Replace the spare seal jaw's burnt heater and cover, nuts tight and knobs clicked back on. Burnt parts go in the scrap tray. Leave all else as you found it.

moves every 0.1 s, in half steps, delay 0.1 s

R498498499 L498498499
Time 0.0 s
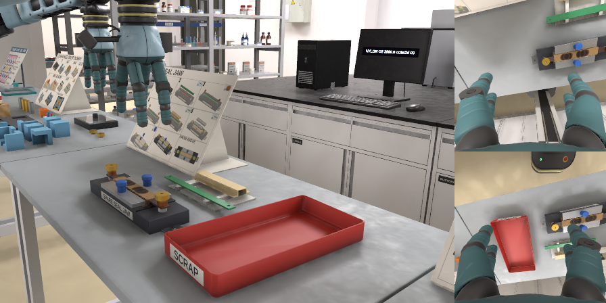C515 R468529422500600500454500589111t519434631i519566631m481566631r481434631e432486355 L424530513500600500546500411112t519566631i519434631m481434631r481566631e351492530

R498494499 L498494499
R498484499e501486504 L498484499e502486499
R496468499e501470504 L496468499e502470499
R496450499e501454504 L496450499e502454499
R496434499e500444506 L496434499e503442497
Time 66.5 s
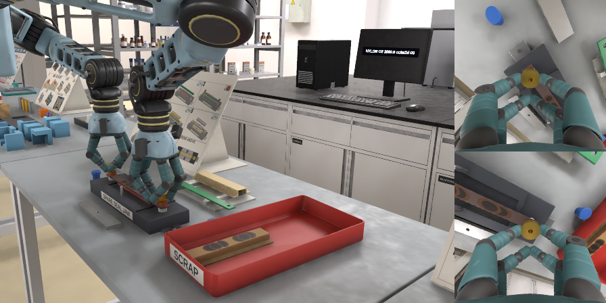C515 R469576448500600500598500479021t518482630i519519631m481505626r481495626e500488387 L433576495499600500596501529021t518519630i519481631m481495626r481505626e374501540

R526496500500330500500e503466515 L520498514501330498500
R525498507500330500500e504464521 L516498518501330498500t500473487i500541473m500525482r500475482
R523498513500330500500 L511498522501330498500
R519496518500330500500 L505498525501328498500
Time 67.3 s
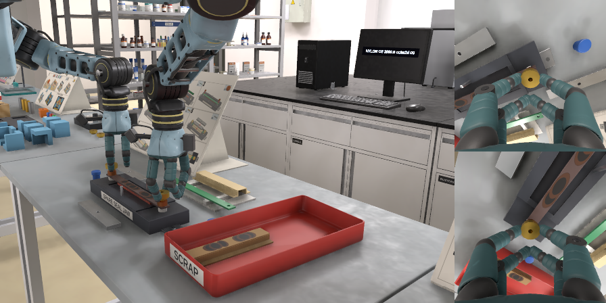C515 R474576451500600499522501598021t518482630i519519631m481505626r481495626e501480392 L436576501500600499472501596021t518519630i519482631m481495626r481505626e370509537

R502498501500488500500
hold
hold
L500498500500500500500
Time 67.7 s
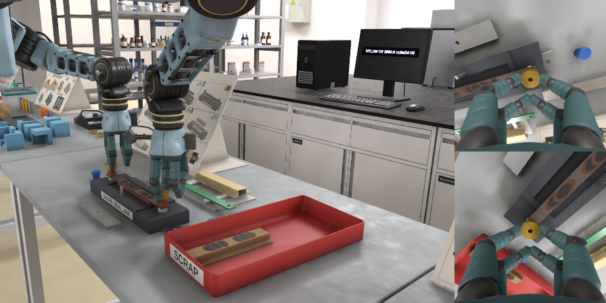C515 R474576452500600499513501599021t518482630i519519631m481505626r481495626e501480393 L436576501500600500463500593021t518519630i519482631m481495626r481505626e369510537

Rt500518493i500472487m500486492r500514492 Lt500479491i500533482m500519488r500481488
R501496498500502500500t500506498i500490497m500495498r500505498 L501498498500502500500t500493498i500512496m500507497r500493497
R500496497500512500500t500499500i500501500m500501500r500499500 L500498497500512500500t500501500i500499500m500499500r500501500
R498498490500554500500t500497500i500503500m500503500r500497500 L500498490500554500500t500503500i500497500m500497500r500503500e515486504
R493498484500602500500t500496500i500505500m500504500r500496500 L501498483500602500500t500504500i500496500m500496500r500504500e521480506
R486500479500640500500 L499498476500640500500e525474507
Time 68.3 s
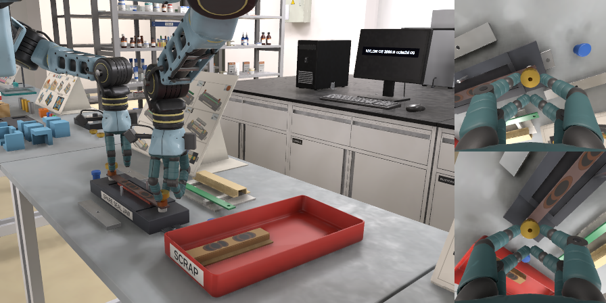C515 R474576451500600499532501595028t518478631i519522631m481508626r481492626e501480392 L436576501500600500483500598028t518522630i519478631m481492626r481508627e370508538

R482500478500660500500i500501500 L494498472500660500500e525474507
R477500481501668498500m500507502r500494502 L489498473500668500500t500499500m500492502r500509502
R474500484501670498500i500499500m500510503r500490503 L483500476500670500500t500500501i500499500m500489503r500511503
R472498493501670498500i500501500m500511504r500489504e497530485 L479500481500670500500m500488504r500512504
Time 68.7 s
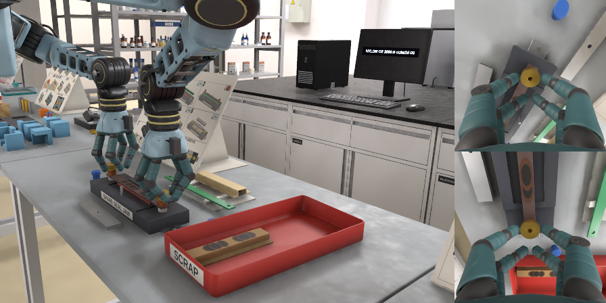C515 R472576448500600499588500548031t518476631i519524631m481512627r481488627e501483389 L436576497500600500553500585031t518523630i519476631m481487627r481513627e373505539

R471498497500672500500t500499500i500501500m500509503r500491503e496528492 L476500485500670500500t500501501m500491503r500509503
R472500503500672500500m500507502r500494502e496530499 L473498491500670500500m500494502
R474500510500672500500r500496501e494534501 L470498496500672500500
R477500515500672500500e493534505 L472498503502672501500r500502500
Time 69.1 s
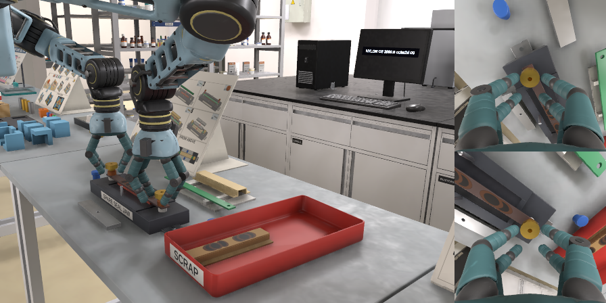C515 R468576448500600500592500462033t518476631i519525631m481522631r481478630e500487387 L432576495500600500599500512032t518524631i519476631m481477631r481523631e374501540

R481498518501672498500e492534507 L472498509500672500500
R485498521501672498500r500499500e491534511 L476500514500670500500m500499500r500501500
R491500524501670498500 L481500518500670500500
R497500526500670500500 L485500521500670500500
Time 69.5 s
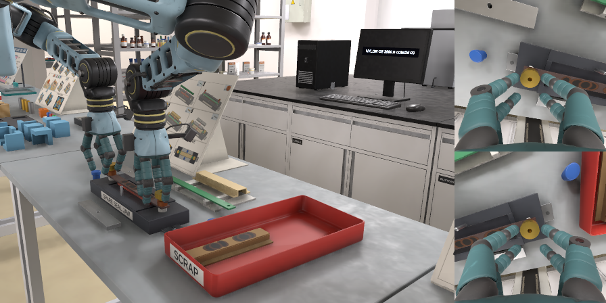C515 R465576451500600500528500404033t518475631i519525631m481524631r481476631e499493388 L428576496500600500571500430032t518524631i519476631m481476631r481524631e373496542

R503500525500670500500 L490498525502672501500
R508500522500672500500 L495498525502672501500e504462508
R515500520501672498500 L501498524502672501500e511460506
R519500515501672498500 L508498522499672502500
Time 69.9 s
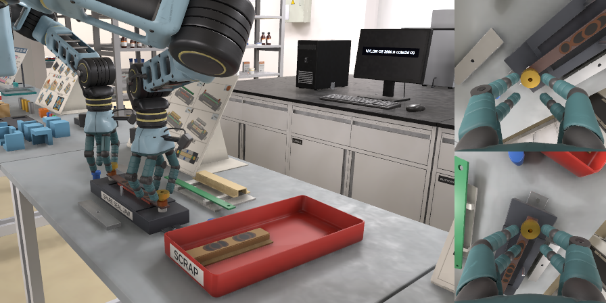C515 R466576455500600500434500425033t518475631i519525631m481524631r481476631e497500389 L427576501500600500478500402032t518524631i519476631m481475631r481524631e373489544

R522498510501672498500e491524492 L514498521499672502500
R525498505500672500500e492522488 L519498518500670500500
R526498500500672500500e493520484 L521498515500670500500
R523500493500670500500e492520478 L524498509500670500500
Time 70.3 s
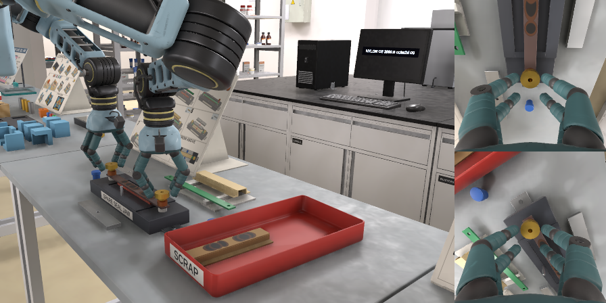C515 R469576457500600500400500494033t518475631i519525631m481524631r481476631e496502388 L429576503500600500416500446032t518524631i519476631m481475631r481524631e375485544

R522500489501662498500 L524498502500664500500
R514500489501620498500 L518498499500622500500
R509500492501572498500 L510498498500574500500
hold
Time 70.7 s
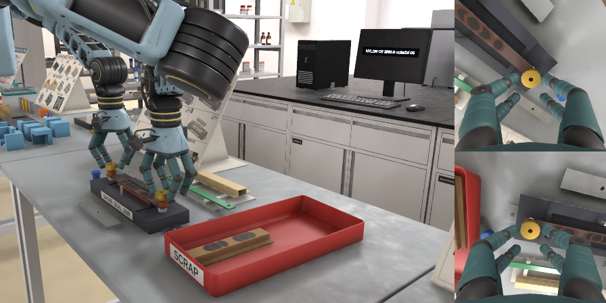C515 R473576456500600500427500569033t518475631i519525631m481524631r481476631e495506384 L433576504500600500403500525032t518524631i519476631m481475631r481524631e380482543

R500500497500512500500
L498500499
hold
hold
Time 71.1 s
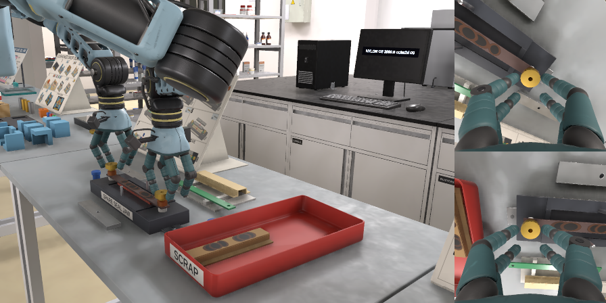C515 R473576455500600500431500573033t518475631i519525631m481524631r481476631e494506384 L433576504500600500405500530032t518524631i519476631m481475631r481524631e380481543

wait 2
R497498500500498500500t500509500i500495500m500496500r500504500 L497500500500498500500t500494500i500505500m500505500r500496500
R497498500500496500500 L497500500500496500500
R499498502500494500500t500504500m500496500r500504500 L497500500500494500500t500494500i500505500m500505500r500496500
R496500502500486500500t500498500i500501500m500496500r500504500 L497498500500486500500t500500499i500502500m500505500r500496500
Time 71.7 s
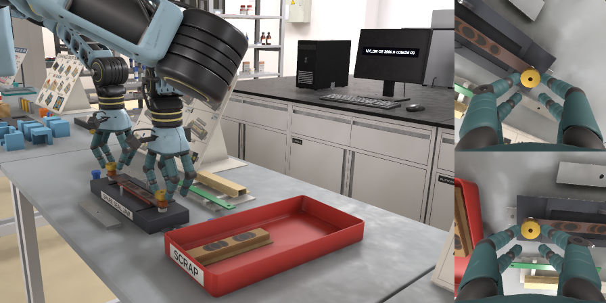C515 R473576455500600500430500571025t518480631i519522631m481521631r481479631e495506384 L433576504500600500404500529026t518521632i519479631m481480631r481521631e380482543

R491500505500446500500i500500499m500496501r500504501 L492500501500446500500i500500499m500505500r500496500
R484500507500400500500m500496500r500504500 L483500499501400498500r500496500
R478498508500360500500t500509497i500487496m500490496r500510496 L477500497501360498500t500490497i500513496m500511496r500489496
R474498507500340500500t500525489i500464482m500467481r500533481e511476524 L473498491501340498500t500474489i500536482m500532481r500468482e472520506
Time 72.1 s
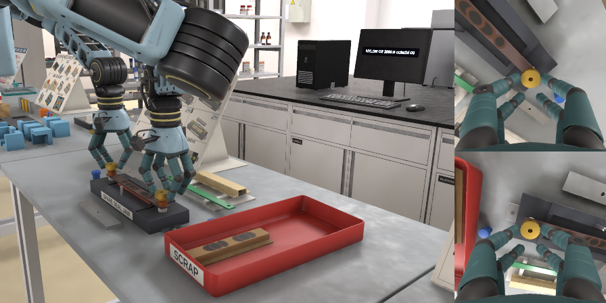C515 R472576457500600500408500539026t518479631i519521630m481516631r481484631e495505386 L431576504500600500401500490025t518521631i519480630m481485631r481516630e377483544

R472498500500334500500t500537478i500450462m500455462r500545462e512472523 L474498487500334500500t500462477i500550461m500545461r500455462e475520503
R472498493500332500500t500539474i500448454m500460461r500540461 L478498482500330500500t501460473i500552453m500539460r500460461
R474498487500330500500t500539474m500463463r500537463 L482498478500330500500m500537464r500463465
R477498484500330500500r500537464 L487496474500328500500t501461474r500463464
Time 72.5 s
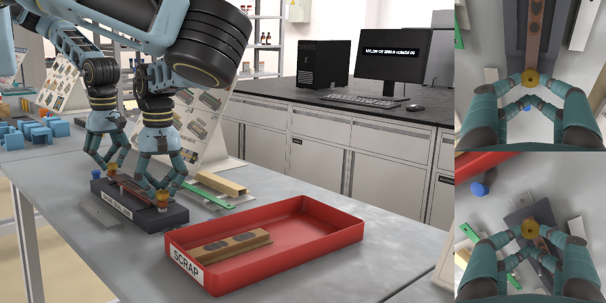C515 R468576457500600500411500455020t518482629i519519630m481504625r481496625e497501389 L428576502500600500444500417021t519518630i519482630m481496625r481505626e374487544

R482498478500328500500 L494496472500328500500m500537464
R486498476500330500500e512466502 L501498473500328500500t499461474i500552452
R491496472500330500500 L507498472501328498500
R497498472500330500500 L512498476501330498500e506534489
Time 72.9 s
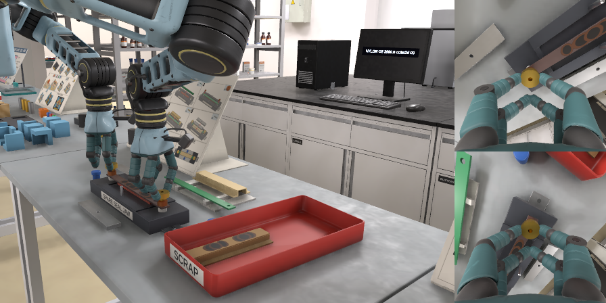C515 R465576454500600500469500405020t518482629i519519630m481504625r481496625e498498389 L427576499499600500519500402020t519518630i519481630m481496626r481505626e373491544

R504498473500330500500 L518498478501330498500e508530491
R509498473500328500500 L521496484501330498500e509530489
R516498477500328500500 L523496488500328497500e509532486
R521496481500328500500 L526496493501328498500e504532488
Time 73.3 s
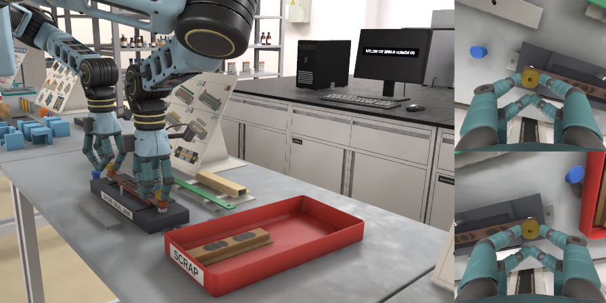C515 R466576450500600500555500416020t518482629i519519630m481504625r481496625e499492388 L429576496499600500588501453020t518518630i519481630m481496626r481505626e374496542

R524496486500330500500 L526498500501328498500t501462475i500552453m500536464r500463465e503532487
R525496492501330498500 L526498506501328498500e502530488
R527498499501330498500 L522498510501330498500
R526498503500330500500 L520496516501330498500
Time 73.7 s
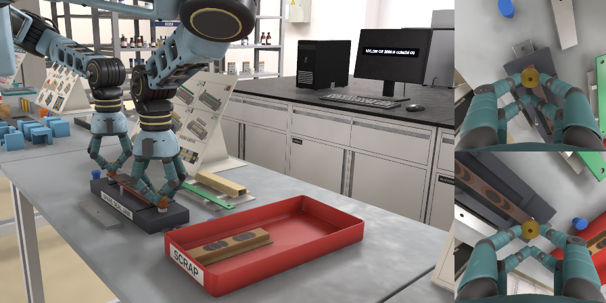C515 R469576448500600500599500490020t518482629i519519630m481504625r481496625e500487387 L434576495499600500592501539020t519518630i519481630m481496625r481505626e375501540

R525496510500330500500 L516496521501330498500
R521496515500330500500e502468523 L511496524501330498500
R518496519500330500500i500449453e500470531 L504496527501330498500
R512496523500338500500e499472536 L498498524501338498500
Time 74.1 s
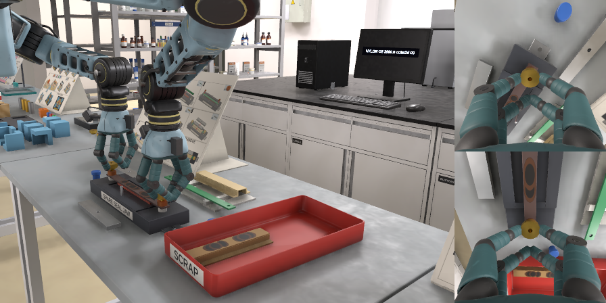C515 R473576449500600500570500571020t518482629i519519630m481504625r481496625e501483389 L436576498500600500527500596020t520518630i519481630m481496625r481505626e373506538

R506494518500378500500 L496498517500378500500
R502492510500426500500 L496494512500426500500
hold
Rt500537476 Lt498462475i501552452r500463464
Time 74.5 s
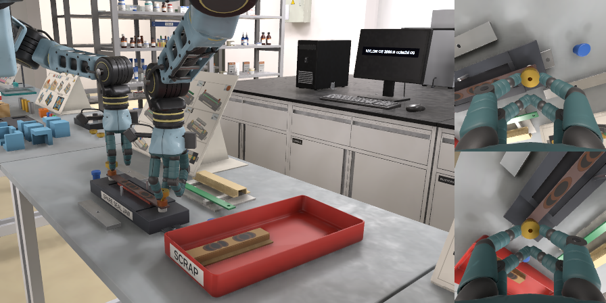C515 R474575452500600500516500599020t518482629i519519630m481504625r481496625e501479393 L436575501500600500466500594020t520518630i519481630m481496625r481505626e370508538

R498498499
hold
hold
R498484499500502500500t500536478i500450456m500465467r500535467 L498492499t501464478i501551456m500535467r500465468
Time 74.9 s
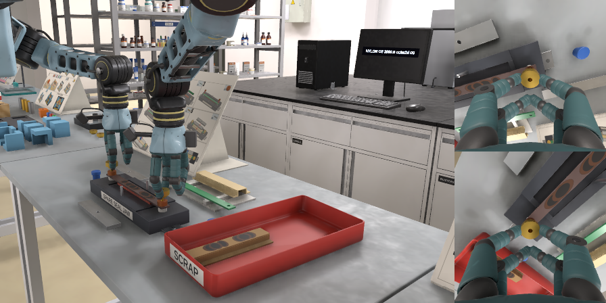C515 R474575452500600500513500599020t518482629i519519630m481504625r481496625e501479393 L436575502500600500463500593020t517518630i519481630m481496625r481505626e369509538

R498470496500508500500t500532483i500454465m500469475r500531475 L498484499t501468482i501547464m500531474r500469475
R497464485500526500500t501527487i500459473m500475482r500525482 L498474499500502500500t501473487i501541473m500525482r500475482
R495468471500550500500t501521492i500465481m500481489r500518489 L497466497500506500500t500478491i501535481m500518489r500482489
R491484454500586500500t500517494i500471486m500486493r500513493 L491468498500510500500t500482494i501530486m500513493r500487493
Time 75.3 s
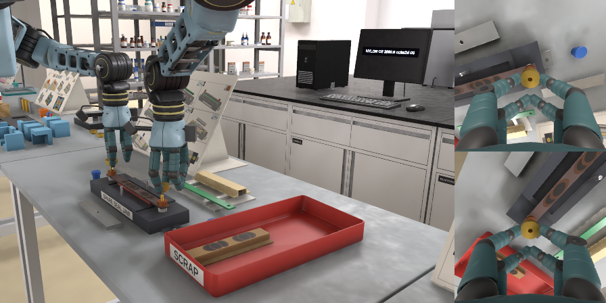C515 R474571451500600500519500598021t519482630i519519630m481505626r481495626e501477391 L436573502500600500464500593021t518518630i519481630m481496626r481505626e369508538

R487500440500616500500t500516495i500474488m500489495r500511495 L483474499500514500500t500484495i502527488m500511495r500489495
R482514436500640500500t500515495i500476489m500490495r500509495 L469488500500524500500t500485495i502525489m500509495r500491496
R478520436500654500500t500514496i500478491m500492496r500508496 L458502502500536500500i502523490m500508496r500492496
R474520443500660500500i500479491m500493496r500507496e493530448 L445514502500554500500t500486495i502522490m500507496r500493496
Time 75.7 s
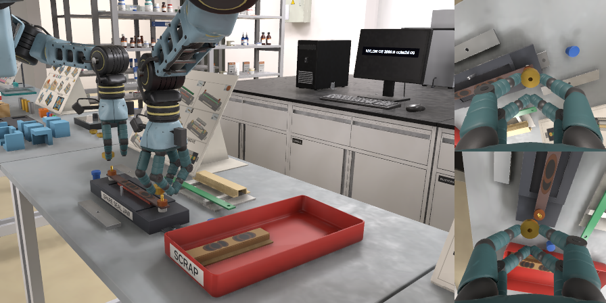C515 R473571443500600500570500571022t519480631i519519630m481506627r481494627e501478383 L434569502500600500472500596022t518519631i519481631m481495627r481506627e368506539

R472518452500664500500t500513496i500480492m500494497r500507497e491532457 L436522502502570501500t500486496i502522491m500507497r500493497
R471518459500666500500r500506497e491532464 L432526502502584501500t500487496i502521491m500506497r500494497
R471518466500666500500i500481492e491534467 L429528499500592503500i502521492
R473518470500666500500t500512496m500495497e490536471 L427530498499596502500i502520492r500495498
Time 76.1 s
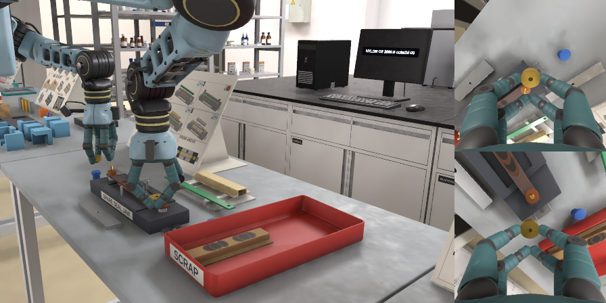C515 R469574435500600500600500494022t519480631i519519630m481506627r481494627e500483375 L424573502500600500507500600022t518520631i519481631m481495627r481507627e361504541

R473518476500666500500i500481493r500505498e489536476 L424530498499598502500i502520492m500505498
R478518480500666500500m500495498e488538477 L426534499500592500500i502520492
R481518485500666500500e488536480 L430536500500584500500t500487496i501520492
R486520486500666500500e487536481 L446542500500568500500i501520492
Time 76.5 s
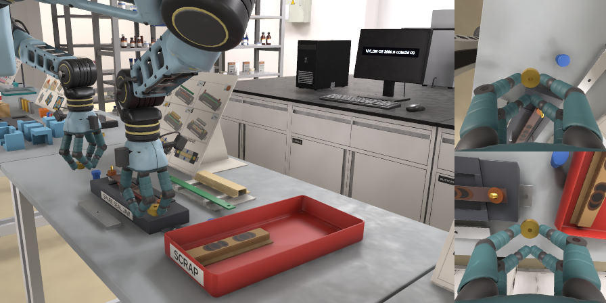C515 R465577432500600500560500420022t519480631i519519630m481506627r481494627e498489371 L414578502500600500554500584022t518520631i519481631m481494627r481507627e353501542

R491522485500666500500e486532479 L462546500499554502500i501520492
R498524483500666500500e485530475 L476544498499536502500i501519492
R504528480500662500500e484526472 L486540499500524500500i501519493
R506534477500642500500 L493532497i501519493
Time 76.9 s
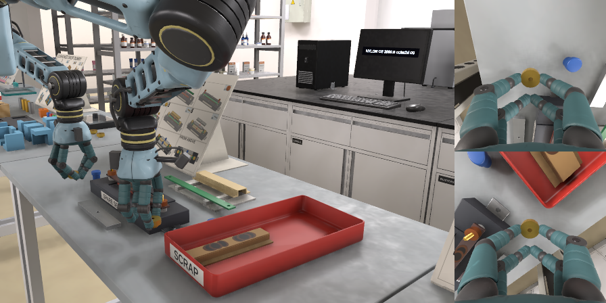C515 R464581429500600500467500406022t519480631i519519630m481506627r481494627e496495367 L407585502500600500576501565022t518520631i519481631m481494627r481507627e349501541

R506540477500618500500 L497526497i501519493
R504540483500580500500 L498518499t500488496i501520492
R503536490501548498500 L498514499i501520492
R501526496 Li501520492
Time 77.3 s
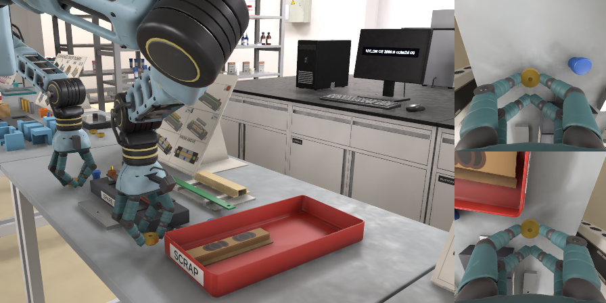C515 R465586427500600500426500433022t519480631i519519630m481506627r481494627e494498364 L407589502500600500578500562023t518519631i519481631m481494627r481507627e349502541

R500518497 L498506499i501520492
Ri501481493 Li501520492
Ri501481493 Li501520492
R498502499i501481493 L498500499i501520492
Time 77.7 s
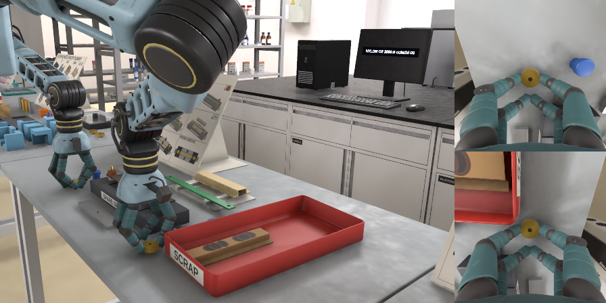C515 R465589426500600501422501437022t519480631i519519630m481506627r481494627e493499364 L407590502500600500578500563023t518519631i519481631m481494627r481507627e349503541

Ri501481493 Li501520492
Ri501481493 Li501520492
Ri502481493 Li501520492
R498498499500502500500t499509497i501486495m500496498r500504498 L498500499500502500500t500491497i501515494m500504498r500496498
Rt500503499i500495498m500499499r500501499 Lt500497499i500505498m500501499r500499499
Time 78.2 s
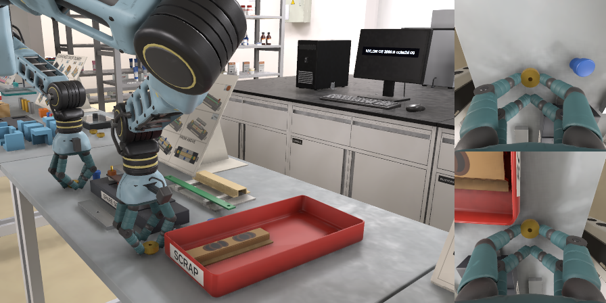C515 R465590426500600501422501437022t519480631i519519630m481506627r481494627e493500364 L407590502500600500578500563023t518519631i519481631m481494627r481507627e349503541

R498500499500504500500t500499500i500501500m500501500r500499500 L498500499500504500500t500501500i500499500m500499500r500501500
Rt500497500i500503500m500503500r500497500 Lt500503500i500497500m500497500r500503500
R498496499t500495500i500505500m500505500r500495500 L498496499t500505500i500495500m500495500r500505500
R498484499t500494500i500506500m500512502r500488502 L498484499t500506500i500494500m500487502r500512502
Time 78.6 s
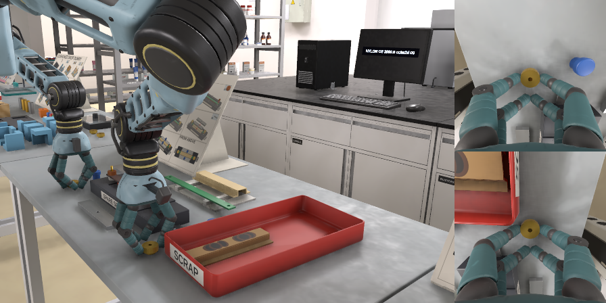C515 R465590426500600501421501439027t519478631i519522631m481508627r481492627e493500364 L407590502500600500579500561028t518522631i519478631m481492627r481509627e349503541

R498466499t500498500i500503500m500513503r500487503 L498466499t500503500i500497500m500486503r500513503
R499436502i500500501m500512503r500488503 L498436499t501500500i500499500m500488503r500511503
R499410507502500501500i500499500 L504412498i500501500m500492502r500507502
R500408523m500505501 L521408494498500499500t500499500e504466514
